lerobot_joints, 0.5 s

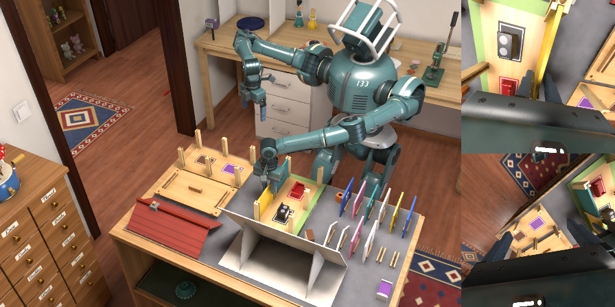R joints 123 58 -104 111 -69 97 -118, 400 -257 296, 0 1 -100, 18 98 1, 110. L joints 94 -7 -112 45 -71 77 63, 562 -39 115, 0 0 -100, 25 -97 0, 24. Torso joints 433. Base. Camera 1546 820 1419, -52 -56 -65, -69 72 -6
{"right_j1.pos": 122.7, "right_j2.pos": 58.2, "right_j3.pos": -104.1, "right_j4.pos": 111.4, "right_j5.pos": -68.9, "right_j6.pos": 96.7, "right_j7.pos": -117.5, "right_grip.pos": 100, "left_j1.pos": 94.0, "left_j2.pos": -7.4, "left_j3.pos": -112.0, "left_j4.pos": 44.6, "left_j5.pos": -70.8, "left_j6.pos": 77.2, "left_j7.pos": 63.4, "left_grip.pos": 22, "t1.pos": 433.3, "forward.pos": 0.0, "left.pos": 0.0, "turn_left.pos": 0.0}

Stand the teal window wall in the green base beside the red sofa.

{"right_j1.pos": 122.7, "right_j2.pos": 58.1, "right_j3.pos": -104.1, "right_j4.pos": 111.4, "right_j5.pos": -68.9, "right_j6.pos": 96.7, "right_j7.pos": -117.4, "right_grip.pos": 100, "left_j1.pos": 99.3, "left_j2.pos": -4.3, "left_j3.pos": -109.9, "left_j4.pos": 49.7, "left_j5.pos": -69.3, "left_j6.pos": 80.6, "left_j7.pos": 65.1, "left_grip.pos": 22, "t1.pos": 433.3, "forward.pos": 0.0, "left.pos": 0.0, "turn_left.pos": 0.0}
